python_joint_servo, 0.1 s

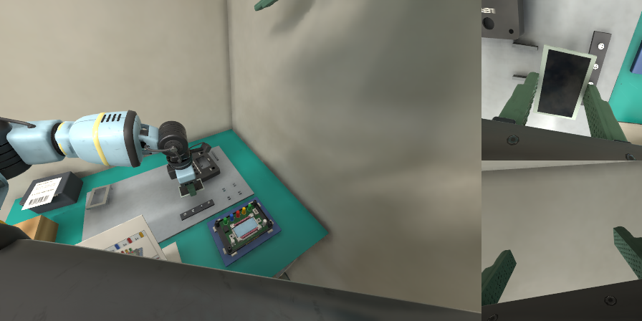R joints 161 2 -137 66 -27 19 -95, 632 54 1461, 76 56 -33, -17 -33 -93, 110. L joints 106 48 -106 111 -94 77 7, 430 229 954, 0 1 -100, -83 -55 -1, 51. Torso joints 492. Base. Camera 127 11 1418, 69 9 -71, 14 -99 0
right.servo_j([2.810, 0.032, -2.388, 1.154, -0.465, 0.336, -1.665])
right.gripper.move(0.110)
left.servo_j([1.847, 0.841, -1.842, 1.944, -1.643, 1.341, 0.121])
left.gripper.move(0.051)
torso.move(0.492)
base.move(0.000, 0.000, 0.000)

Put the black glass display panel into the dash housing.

right.servo_j([2.808, 0.032, -2.389, 1.155, -0.465, 0.335, -1.665])
left.servo_j([1.840, 0.739, -1.838, 2.006, -1.658, 1.336, 0.306])
left.gripper.move(0.041)
